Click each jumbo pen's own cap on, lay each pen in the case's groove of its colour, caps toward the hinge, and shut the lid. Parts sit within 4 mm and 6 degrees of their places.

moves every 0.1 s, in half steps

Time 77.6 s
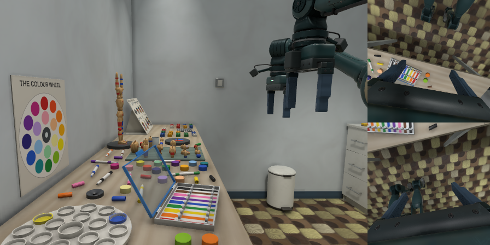C507 R576519452500600500493500600110e637458497 L565508382499600500507500400110e592458312

hold
R500506500 L500504500
R500518500e500518500 L500518500e500518500
R500534500e500536500 L500536500e500536500
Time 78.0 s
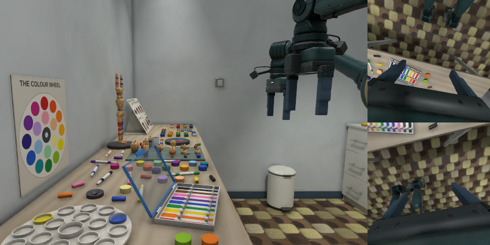C507 R576520452500600500493500600110e637459497 L565509382499600500507500400110e591459312

R500548500e500546500 L500548500e500546500
R500554500e499546502 L500554500e498548499
R500550500e499544502 L500550500e498546499
R500542500e500542500 L498542499e500542500
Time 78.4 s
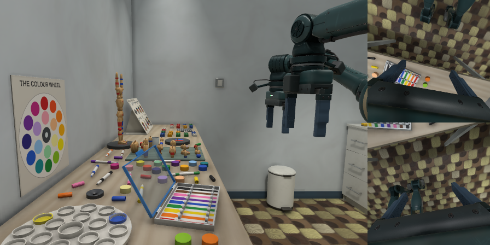C507 R576532452500600500493500600110e636469497 L565521382499600500507500400110e591469312

R500540500e500542500 L500538500e500542500
R500536500e500540500 L500536500e502540501
R500526500e503534499 L500526500e504534502
Re503518499
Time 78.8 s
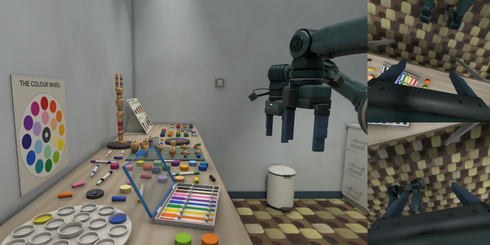C507 R576539452500600500493500600110e637478497 L564528382499600500507500400110e591478312

hold
hold
R500502500
hold
hold
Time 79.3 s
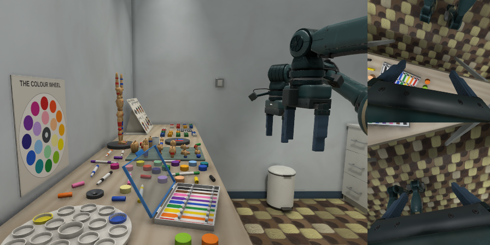C507 R576539452500600500493500600110e637478497 L565528382499600500507500400110e592478312

R499506493492506499500
R494514478475518498500e503516508
R489520459457536495500e506528516
R478518443439552491500e509542521
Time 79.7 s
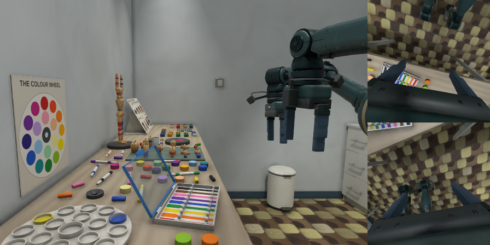C507 R575541448500599483506517598110e637481499 L565528382499600500507500400110e592478312

R462514436421570486500e511556526
R441502440413584480500e512566527
R423492457407594474500e513572525
R406492482406598467500e514578523
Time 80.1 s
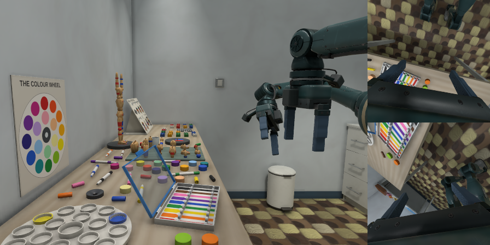C507 R564542436486572432559561552110e640494504 L565528382499600500507500400110e592478312

R399498514412596461500e512576518
R402512537420590458500e510572513 L500502500
R416522549432578460500e511562509
R436528549449562467500
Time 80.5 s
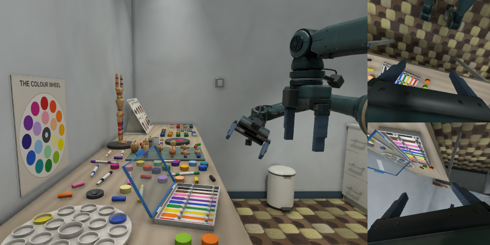C507 R544544442451536421583546469110e641509507 L565528382499600500507500400110e592478312

R458526537466542477500
R479514519483522489500
R492504508
hold
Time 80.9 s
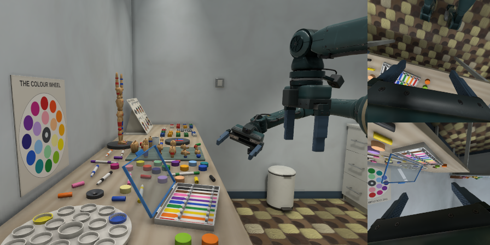C507 R539548447439529426579530446110e642513507 L565528382499600500507500400110e592478312

R500502500500500500500
hold
R501500498
R498496499498502499500
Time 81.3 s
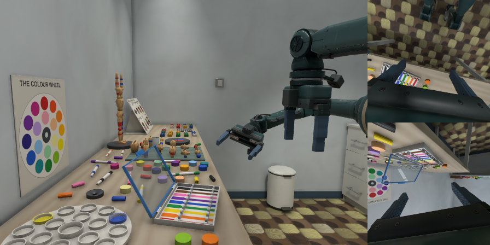C507 R539548447439529426579529446110e642513507 L565528382499600500507500400110e592478312

R494492500496504500500
R489488500491508501500
R484482502487512501500
R480476502485516500500
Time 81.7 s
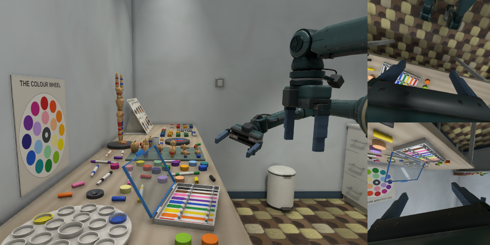C507 R536545447435524428576526440110e642514507 L565528382499600500507500400110e592478312

R476474505481520499500
R474472506477522497500
R473472508474526494500
R472474510473528491500e498510499 Le501500498
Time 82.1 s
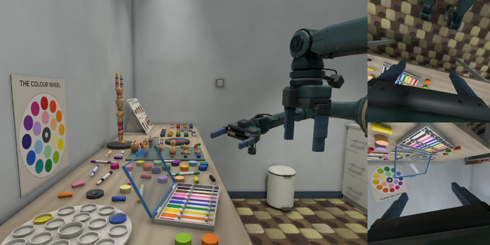C507 R531540448424515437565513425110e642516507 L565528382499600500507500400110e592478312

R471480512471528488500e496514500
R471486512468530484500e492518499
R475494509467530480500
R479502504467528475500
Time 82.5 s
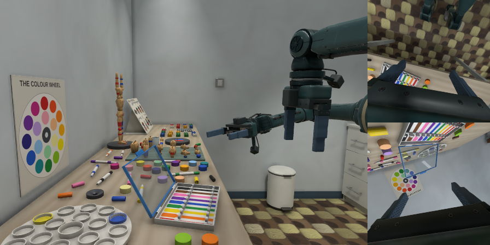C507 R525537451413512452547488413110e641519507 L565528382499600500507500400110e591478312

R480508500465526470500
R485514494465524466500
R492520483464522461500
R498524475465520459500
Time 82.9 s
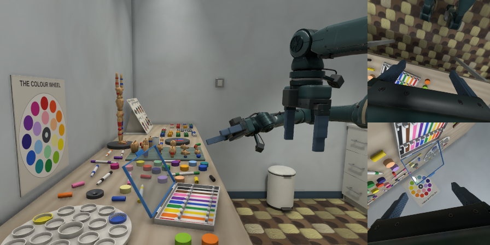C507 R522539449410523464524456413110e637522506 L565528382499600500507500400110e592478312

R502524468466518457500e471514492
R507524462469516456500e468502493
R515522454471512455500e465496492
R524522449475510452500e460496487
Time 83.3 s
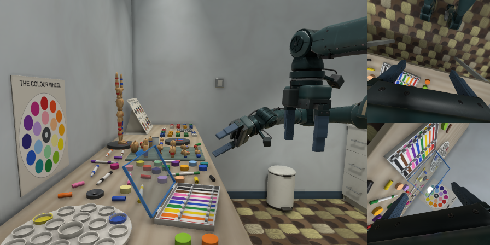C507 R523545441416543466495433426110e630524504 L565528382499600500507500400110e592478312

R533520447481508453500e463494489
R543520444485506453500e459486485
R550518449490506452500e461482486
R555514452496504453500e461478486
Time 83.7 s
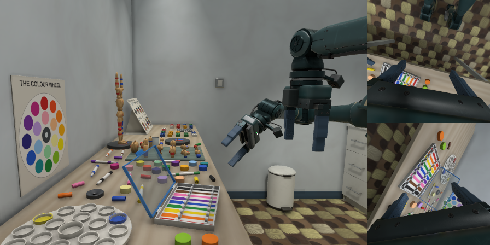C507 R531548431431563464471430435110e622521501 L565528382499600500507500400110e591478312

R563510459501504452500e464470487
R567506470505502457500e469466487
R568504479509502458500e471468488
R569502486513502460500e473464486 Le500500500
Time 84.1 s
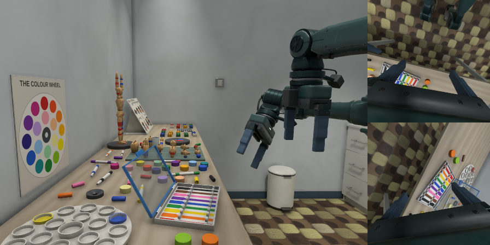C507 R544550423454582467448445435110e616515498 L565528382499600500507500400110e592478312

R569498492516504463500e478462486
R565494499518504468500e483464489
R562490507519504471500e486462487
R557490513520502474500e489464489
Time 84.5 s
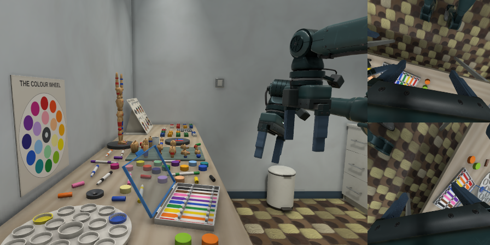C507 R560549422478595479433470432110e612507496 L565528382499600500507500400110e592478312

R552488515519502475500e491468490
R546488515517504479500e493470491
R539488514516504483500e497470492
R533488514514504487500e497476492
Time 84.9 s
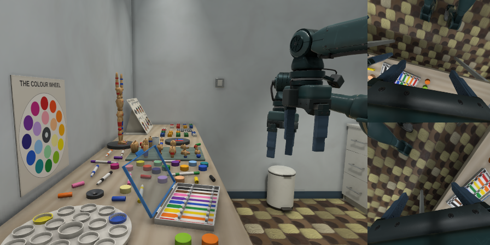C507 R569547425492599491428488431110e611500494 L565528382499600500507500400110e591478312

R527490514511502489500e499482493
R519492510510502491500
R512494507507502494500
R505498504
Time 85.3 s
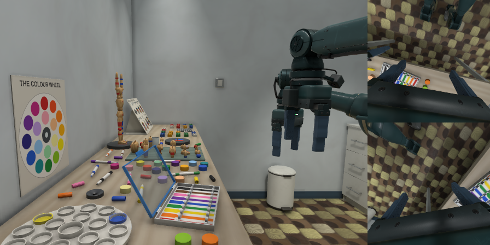C507 R575544427500600500427500432110e610497493 L565528382499600500507500400110e591478312

hold
R500500500
hold
hold
R494500504500502500460 L500500496500486500492
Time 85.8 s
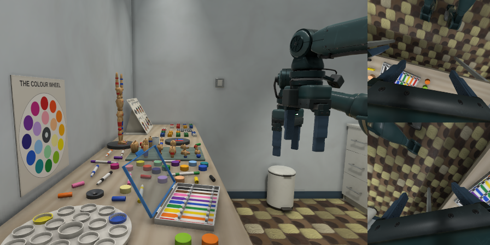C507 R575544428500600500427500432110e610497493 L565528382499600500507500400110e591478312

R485500509498508499460 L500500489500470500473
R473502517497514501460 L500500478500448500500
R462504523497518501460 L501500472500430500461
R455504529497522501460 L499500467500418500500
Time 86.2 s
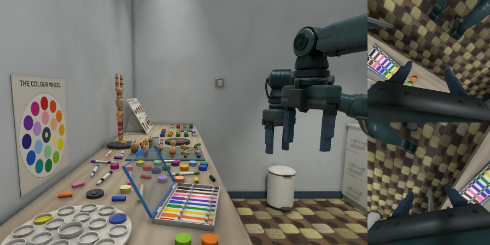C507 R568545432500600498420499441073e611498494 L565528377499600500548501412077e593476308

R453504530496522500460 L500500465500412500460e518476473
R453502530496522500465 L500500465501410498500e522474474
R453502528496524500500 L500498465500410500471
R452504527496524500500e495496496 L500500465500410500500
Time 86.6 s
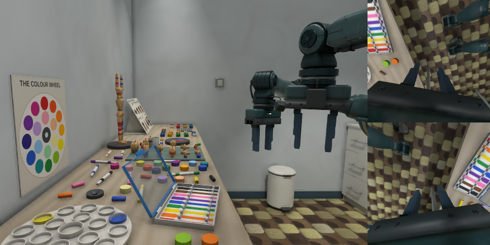C507 R560545437499600495412497453042e611500494 L564528371499600500588501452045e597471303

R451504529496524500500 L500500463500408500500
R453502530497522501500 L500500465500410500500
R453504530497522501500 L500500465498410499500
R451502529496524500500 L500500465499408497500e526474485
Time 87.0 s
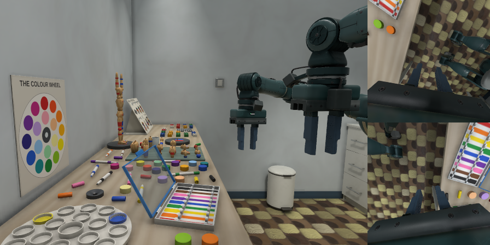C507 R548546445498600492404496471034e609500493 L565528362499600500597501525034e601467298

R452502527496524500500 L500498465500410500500
R453504528496522500500 L500498465500410500500
R453504530496522498500 L500502463500410500500
R453502530496524498500 L498510462498408499500
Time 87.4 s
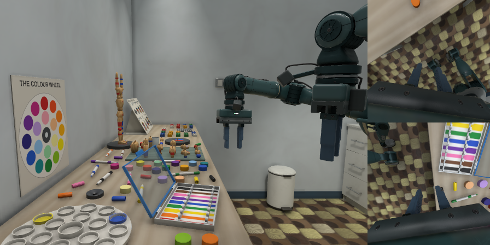C507 R539547450498599490401496486034e606500491 L564528355499600500567500574034e607462294

R453502528496524498500 L500520465498410499500e524480495
R453504530496522500500 L500538465500410500500
R451504529496522500500 L500554465500410500500e504502484
R451504529496524498500 L500566463498410499500e488524473
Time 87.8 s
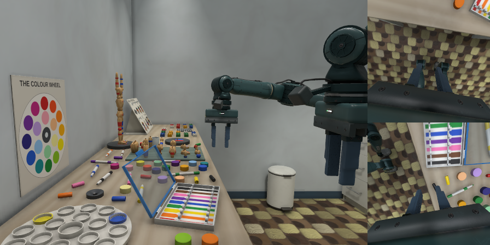C507 R528548457497599486400497506034e602501487 L564537347500600500498500600034e610460292

R452504527494524498500 L500570465498410499500e478538465
R456504527494522498500 L501568468498414499500e478544460
R459502526496520498500 L502564470500420500500e480548461
R467502521498514499500 L501548477499438502500e486536470
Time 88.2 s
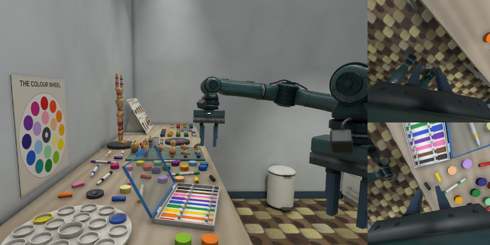C507 R518548463496599483402500521034e595501481 L565551340500600500442500581034e606469284

R477502512498510499500 L501532483500458500500e493524482
R491502507 L499514493498480499500e495512491
hold
hold
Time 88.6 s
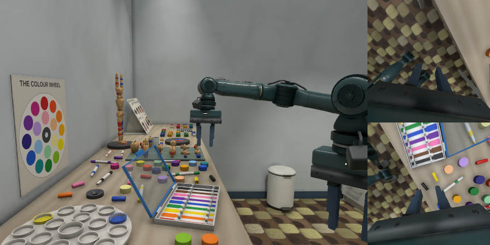C507 R517549464496598483403500524034e593502479 L564554339500600500431500573034e604472282

L500498500500500500500
L500500500
L500500500
B501499499
B504496496
R498500499 B509492491
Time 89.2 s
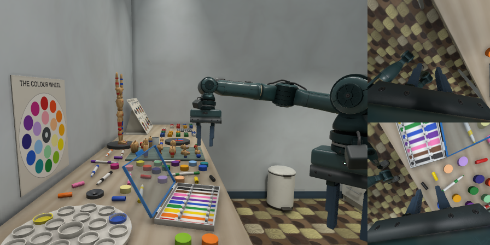C507 R516548465496598483403500524034e593502480 L564554340500600500431500573034e603472283

B515487486
B519482482
B523478478
B527474473
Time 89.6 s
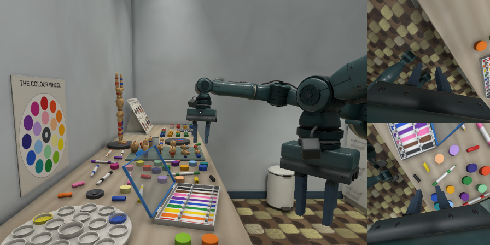C507 R514548477495598483404500528034e591502490 L556554349500600500435500576034e591472293

B531471470
B534468467
B536465464
B538463462
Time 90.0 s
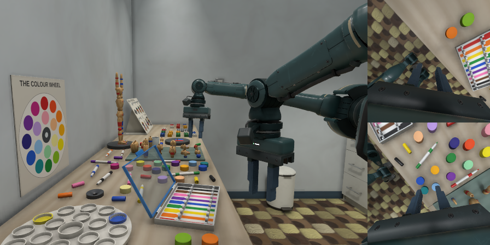C507 R509549507493598484408500538034e587502510 L538554375500600500443500582034e569472313

B540461460
B541460459
B541459459
B540460459
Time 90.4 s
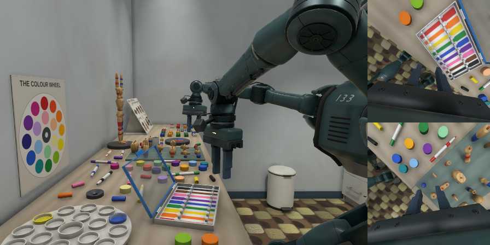C507 R508549541491598485413500549034e586502534 L521554407500600500453501588034e544472342

B540461460
B539462461
B537464463
B535466465
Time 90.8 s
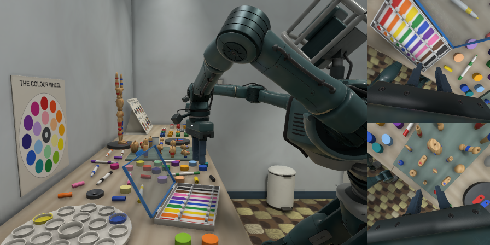C507 R512549574490598486419500559034e588502559 L508554440500600499464501593034e524472372

B532469468
B529473472
B525476475
B521480479
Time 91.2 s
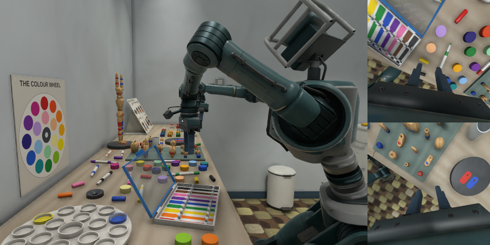C507 R516549599489598487425500566034e591502576 L502554465500600499472501596034e511472396

B517485484
B512489489
B507494493
hold
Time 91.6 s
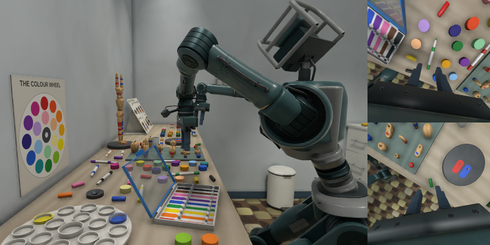C507 R519549609488598487427500569034e593502584 L499554476500600499476501597034e506472407

hold
hold
hold
hold
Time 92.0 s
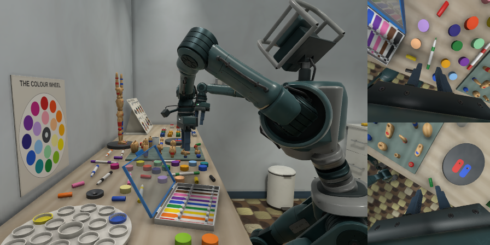C507 R519549609488598487427500569034e593502584 L499554476500600500476500597034e506472407

R500516500
R499536502
R498562504500502500500
R497576503
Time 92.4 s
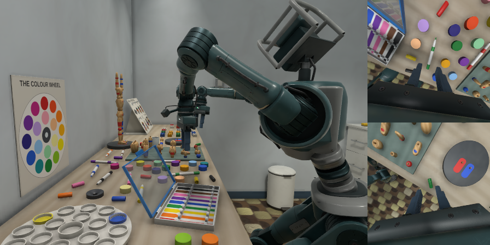C507 R519556609488598487428500569034e593505584 L499554476500600500476500597034e506472407

R497568503500502500500
R497548503
R497524501
hold
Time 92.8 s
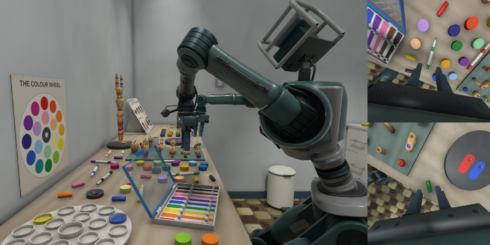C507 R518567610488598487428500570034e593510585 L499554476500600500476500597034e506472407

hold
hold
hold
R502506501 L499518502
R503512499 L497538503
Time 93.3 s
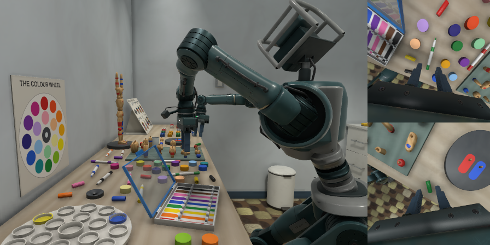C507 R519567610488598487428500570034e593510585 L499557476500600500476500597034e506473407

R503520499 L494562504500502500500
R501522498500502500500 L492572508e472550514
R500520500 L495566507500502500500e473550512
R502514501 L496548505500502500500
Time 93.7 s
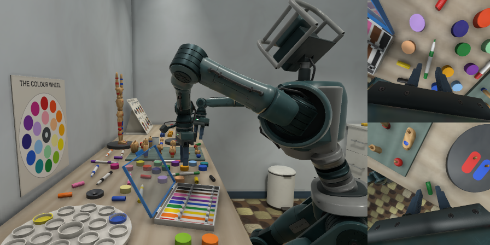C507 R519571609488599488429500570034e593512585 L498570477500600499477501597034e501481410

R502508501 L498526504
hold
hold
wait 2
R500510500 L501510498
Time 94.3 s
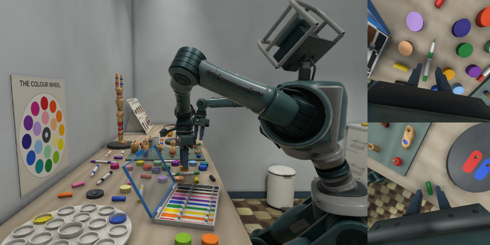C507 R519572610488598488429500570034e593512585 L498572478500600500478500597034e500483412

R500520500 L499520497e492522499
R498532499e496508498 L500532500e486536496
R498536499e494508498 L500536500
R500530500 L500528500
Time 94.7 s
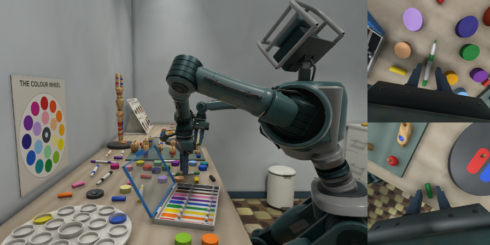C507 R519578610488598488429500570034e593514585 L498578478500600500477500597034e498488412

R502520501 L500518500
R500508500
hold
L500500500
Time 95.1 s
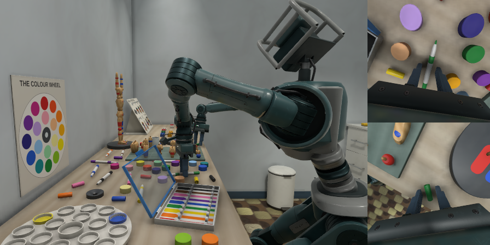C507 R519581610488599488429500570034e593515585 L498581478500600500478500597034e498490412

R500500500500500500466 L500500500500500500466
hold
hold
hold
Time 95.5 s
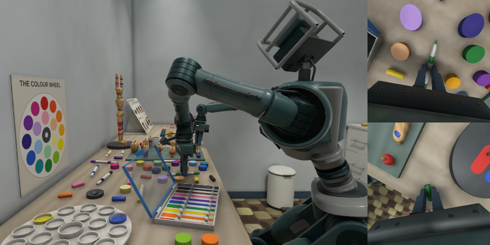C507 R519581610488598488429500570014e593515585 L498581478500600500478500597012e498490412

hold
hold
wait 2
R500486500 L500486500
R501472498 L500472500
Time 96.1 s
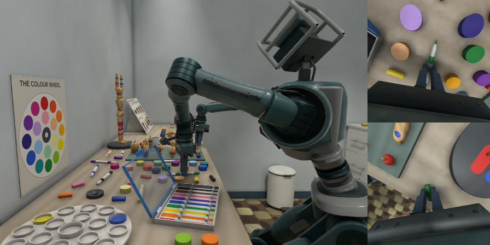C507 R519580610488599488429500570013e593515585 L498580478500600500478501597011e498489412

R500452489499496502500 L503452503501506498500
R499442476498490504500 L508442506502514494500
R499446450498478510500 L517446511505528489500
R499458419498466514500 L525458517509542484500
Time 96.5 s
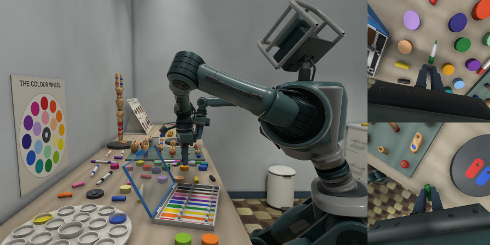C507 R519569604485598486423498564013e597510586 L499569479504600501488499599011e499486409

R499470395499458519500e549488512 L531470524512554481500
R499478380499454523500e545492511 L534476527515562480500
R498482376501452524500e538496507 L538478529519564480500
R498482376502450527500e528502505 L538480529524564480500
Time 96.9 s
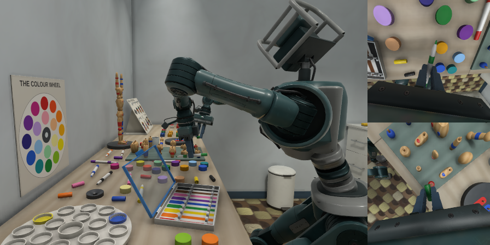C507 R518564580476595480408484536013e606509588 L507563485519598507530488595011e497490408

R498480376502452527500e518502503 L536480528526564480500
R497482373504452528500e508500501 L538480529529564482500
R496482375505454528500 L538478529531562483500
R498482377505454528500 L538480527533560484500
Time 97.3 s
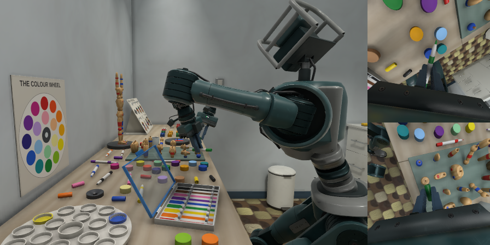C507 R517560553465590473407464502013e609509589 L514559490537592513566465567011e495498409

R498484382506458526500 L536484528534554486500
R497490390507462525500 L532492527531546489500
R495500409505472519500e470498494 L526502526523532492500
R494510432503482514500e469498491 L520512526512518497500
